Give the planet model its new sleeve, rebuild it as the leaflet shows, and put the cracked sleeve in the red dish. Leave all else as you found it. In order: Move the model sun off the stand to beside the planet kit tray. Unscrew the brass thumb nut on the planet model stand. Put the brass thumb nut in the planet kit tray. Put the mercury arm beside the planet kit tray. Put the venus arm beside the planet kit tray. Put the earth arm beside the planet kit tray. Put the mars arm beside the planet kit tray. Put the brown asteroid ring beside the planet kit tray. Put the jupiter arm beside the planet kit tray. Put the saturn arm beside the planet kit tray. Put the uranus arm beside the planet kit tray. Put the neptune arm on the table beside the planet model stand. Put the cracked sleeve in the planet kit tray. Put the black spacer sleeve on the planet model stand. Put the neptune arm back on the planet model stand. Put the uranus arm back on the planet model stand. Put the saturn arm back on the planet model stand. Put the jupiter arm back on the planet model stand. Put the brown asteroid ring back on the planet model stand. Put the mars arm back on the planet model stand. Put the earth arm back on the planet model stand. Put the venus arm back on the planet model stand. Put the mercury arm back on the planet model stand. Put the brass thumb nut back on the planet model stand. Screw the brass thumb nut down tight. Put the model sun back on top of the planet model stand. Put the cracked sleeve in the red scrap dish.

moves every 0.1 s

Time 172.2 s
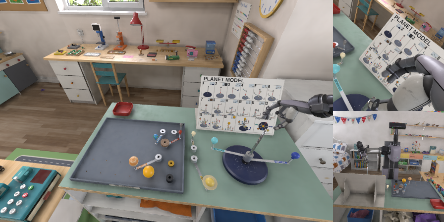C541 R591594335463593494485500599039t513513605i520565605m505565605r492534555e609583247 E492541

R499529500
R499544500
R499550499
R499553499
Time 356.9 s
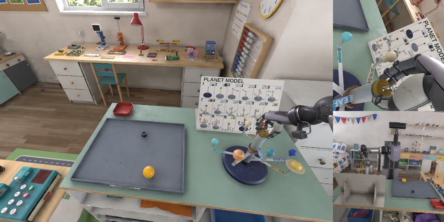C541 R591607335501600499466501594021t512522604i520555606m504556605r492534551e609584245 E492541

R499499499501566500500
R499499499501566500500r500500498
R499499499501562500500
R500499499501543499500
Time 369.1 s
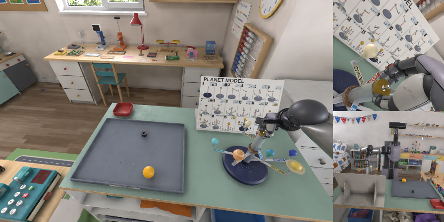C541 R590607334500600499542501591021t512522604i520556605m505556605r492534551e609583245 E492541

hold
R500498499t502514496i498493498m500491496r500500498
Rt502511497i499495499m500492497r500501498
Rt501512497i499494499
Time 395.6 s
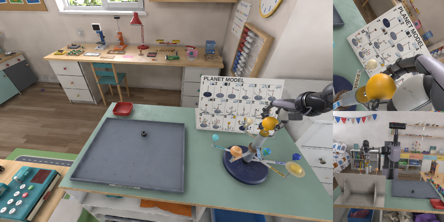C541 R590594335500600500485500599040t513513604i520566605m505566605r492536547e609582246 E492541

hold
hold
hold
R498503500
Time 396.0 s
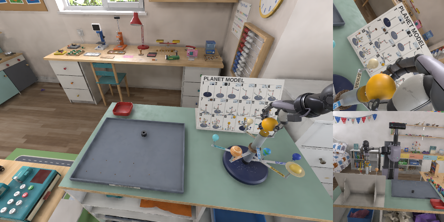C541 R590595335500600500485500599040t513513604i520566605m505566605r492536547e609582246 E492541

R498508500
R499512500
R499515500
hold
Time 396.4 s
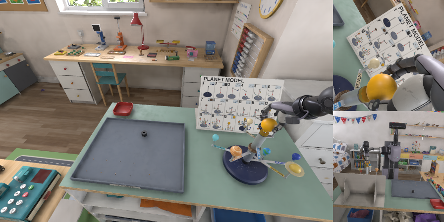C541 R591596335501600502485498599040t512512604i520565605m504566605r492536547e610583246 E492541

hold
R499508501
R499504501
R499499501
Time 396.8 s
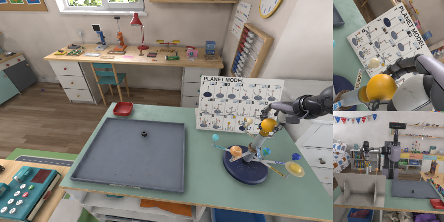C541 R591596335501600501485499599040t512512604i519565605m504566605r492536547e609583246 E492541

R499496501
R499495500
hold
hold
hold
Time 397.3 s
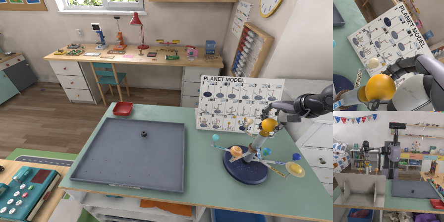C541 R590595334500600500485500599040t513512604i520565605m504565605r492536547e609582246 E492541

Rt501519497i499491499m500491498
R498496500t499500500i500500501m500499500
Rt500499500i500502500m500501500
Rt500498500i500503500m500503500
Rt500497500i500504500m500504500
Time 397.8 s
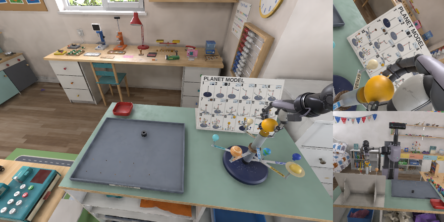C541 R590594335500600500485500599045t512509605i520568605m504568605r492536547e609582246 E492541

Rt500492499i500508500m500508500r500499502
Rt500490500i500510500m500510500r500499504
Rt500493500i500507500m501507500r500499505
Rt500497500r500499505
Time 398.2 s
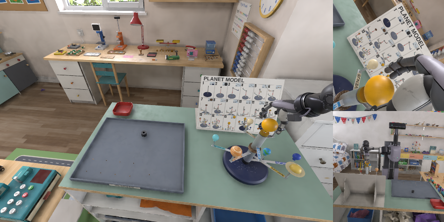C541 R590594335500600500485500599064t512500604i520577606m505577605r492534551e609582246 E492541

Rr500499504
Rr500499503
R499499500r500500502
R499492500
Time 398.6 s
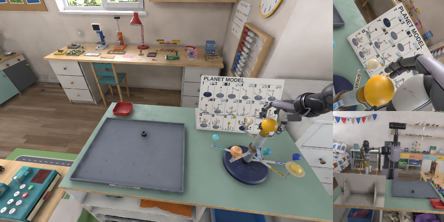C541 R590594335500600500485500599064t512501604i520577606m505577605r492534555e609582246 E492541

R499481500
R499471500
R499467499
R498472499
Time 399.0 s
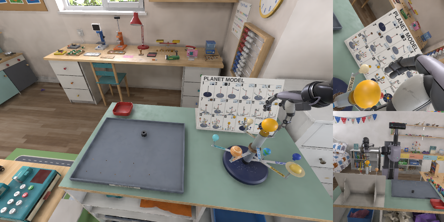C541 R590585335500600500485500599064t512501604i520577606m505577605r492534555e608579249 E492541

R499483499
R499493500
hold
hold
hold
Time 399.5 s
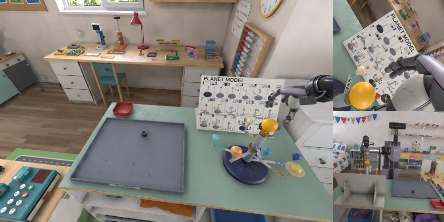C541 R590582335500600500485500599064t512501604i520577606m505577605r492534555e608578251 E492541

B500500503
B501502511
B503504523
B504506535
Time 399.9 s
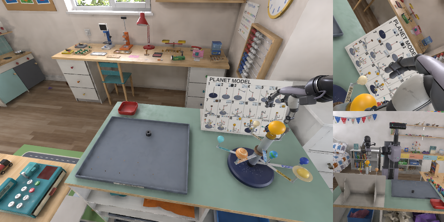C541 R590582335500600500485500599064t512501604i520577606m505577605r492534555e608578249 E492541

B505508546
B506510556
B507511564
B508513570
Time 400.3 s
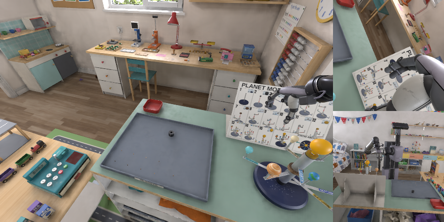C541 R590582335500600500485500599064t512501604i520577606m505577605r492534555e609578247 E492541

B508514574
B509514577
B509514578
B509514577
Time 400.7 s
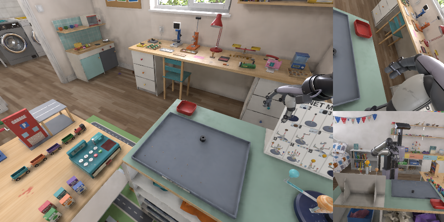C541 R588582336500600500485500599064t512501604i520577606m505577605r492534555e608577249 E492541

B508514573
B507512567
B506510560
B505508552
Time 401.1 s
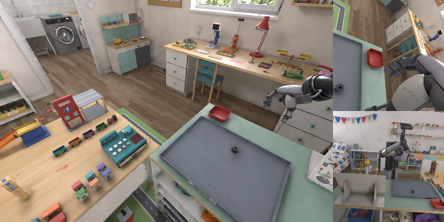C541 R589582336500600500485500599064t512501604i520577606m505577605r492534555e607577251 E492541

B504507541
B503505530
B502503518
B501501509
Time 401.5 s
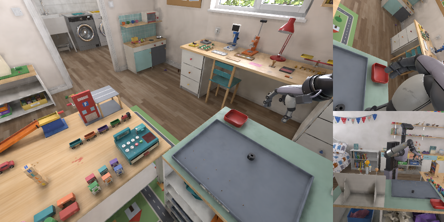C541 R589582336501600500485500599064t512501604i520577606m505577605r492534555e606577252 E492541

B504499513
B509496528
B513494544
B517493557
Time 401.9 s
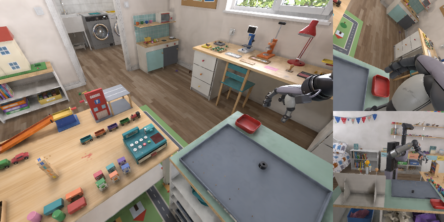C541 R589582336500600500485500599064t512501604i520577606m505577605r492534555e606577250 E492541

R498501502 B519492563
B519492563
B516494557
B513495546
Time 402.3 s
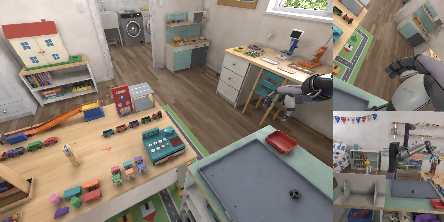C541 R588582336500600500485500599064t512501604i520577606m505577605r492534555e606577250 E492541

B508496529
B504498512
hold
hold
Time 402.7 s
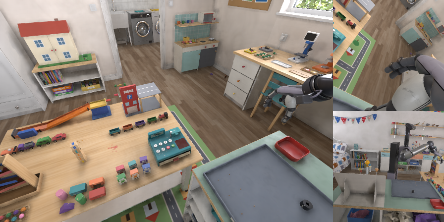C541 R588582335500600500485500599064t512501604i520577606m505577605r492534555e606577253 E492541

hold
hold
hold
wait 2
E497500
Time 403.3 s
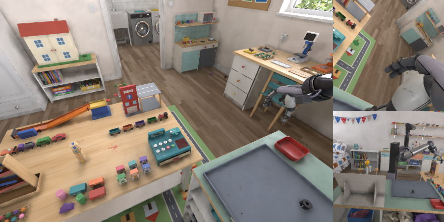C541 R588582336500600500485500599064t512501604i520577606m505577605r492534555e606577253 E492541

E481502
E452504
E417507
E387510
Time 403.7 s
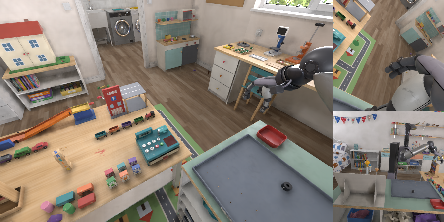C542 R569582349500600500469500595064t512501604i520577606m505577605r492534555e600577270 E483542

E368512
E364512
E376511
E401509
